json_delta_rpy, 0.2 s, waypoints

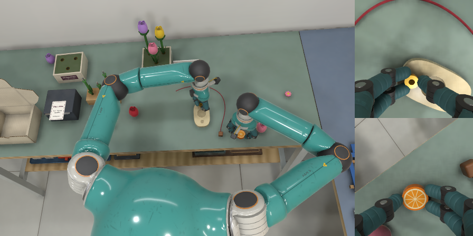R 438 -183 769, 1 0 -100, 28 96 0, 27, tips 0 -22 145, 12 22 147, -12 22 147. L 523 -6 779, 0 0 -100, -75 -66 0, 8, tips 0 13 146, 12 -12 147, -12 -12 146. Base. Camera -85 -172 1908, 42 19 -89, 26 -96 -9

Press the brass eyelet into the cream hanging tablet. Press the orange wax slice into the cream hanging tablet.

{"right": {"grip": 0.10, "thumb": {"thumb_x": 0.0, "thumb_y": 5.3, "thumb_z": -1.6}, "index": {"index_x": 0.0, "index_y": -4.1, "index_z": -1.0}, "middle": {"middle_x": 0.0, "middle_y": -4.1, "middle_z": -1.0}}, "left": {"position": {"x": 0.0, "y": 0.1, "z": -0.2}, "grip": 0.05, "thumb": {"thumb_x": 0.0, "thumb_y": 1.0, "thumb_z": 0.0}, "index": {"index_x": 0.0, "index_y": 1.0, "index_z": 0.0}, "middle": {"middle_x": 0.0, "middle_y": 0.0, "middle_z": 1.0}}, "base": {"forward": -0.1, "left": 0.0, "turn_left": 0.0}}
